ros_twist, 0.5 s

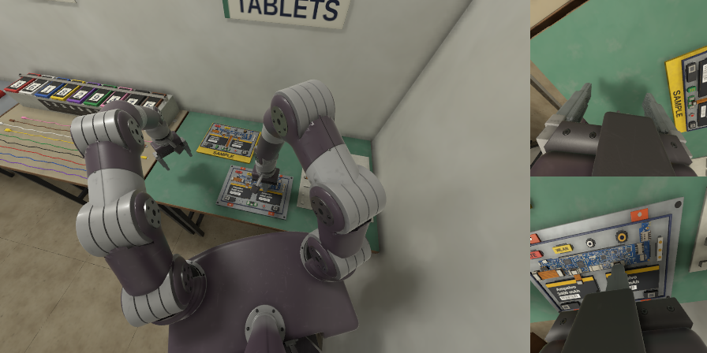R 372 -93 33, 0 0 -100, -43 -90 0, 0. L 546 243 87, 1 0 -100, 50 -87 1, 94. Base. Camera 10 -14 721, 51 -11 -85, -21 -98 0

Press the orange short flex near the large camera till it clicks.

right_twist: {linear: {x: -0.003, y: -0.002, z: -0.016}, angular: {x: 0.00, y: 0.00, z: 0.00}}
right_gripper: {position: 0.000}
left_twist: {linear: {x: -0.001, y: 0.000, z: 0.001}, angular: {x: 0.00, y: 0.00, z: 0.00}}
left_gripper: {position: 0.094}
cmd_vel: {linear: {x: 0.000, y: 0.000}, angular: {z: 0.000}}
